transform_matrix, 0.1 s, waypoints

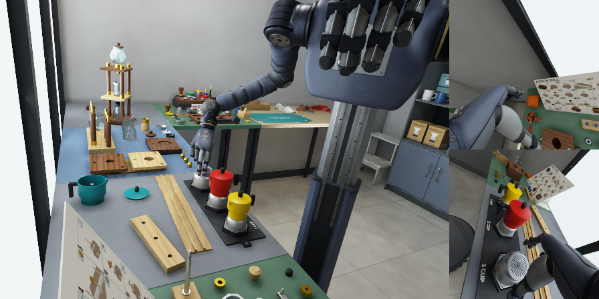R 90 -435 92, 0 0 -100, 92 38 0, 96, tips 15 -11 123, 24 103 125, 6 103 125, -10 40 66, -21 39 59. L 630 40 536, 0 0 -100, -100 0 0, 96, tips 15 12 123, 21 -106 124, 4 -106 125, -13 -107 122, -28 -104 102. Base. Camera 949 86 538, -83 -43 -35, -50 86 11
right matrix: -0.380 0.925 0.003 0.090 0.925 0.380 0.001 -0.435 0.000 0.003 -1.000 0.092; gripper: 0.096; thumb: 0.015 -0.011 0.123; index: 0.024 0.103 0.125; middle: 0.006 0.103 0.125; ring: -0.010 0.040 0.066; little: -0.021 0.039 0.059
left matrix: 0.001 -1.000 -0.001 0.630 -1.000 -0.001 0.000 0.040 0.000 0.001 -1.000 0.536; gripper: 0.096; thumb: 0.015 0.012 0.123; index: 0.021 -0.106 0.124; middle: 0.004 -0.106 0.125; ring: -0.013 -0.107 0.122; little: -0.028 -0.104 0.102
base: 0.000 0.000 0.000

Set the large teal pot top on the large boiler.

right matrix: -0.381 0.925 0.004 0.091 0.925 0.381 0.001 -0.436 -0.001 0.004 -1.000 0.103; thumb: 0.015 -0.010 0.124
left matrix: 0.001 -1.000 -0.001 0.630 -1.000 -0.001 0.000 0.039 0.000 0.001 -1.000 0.536
base: 0.000 0.000 -0.001
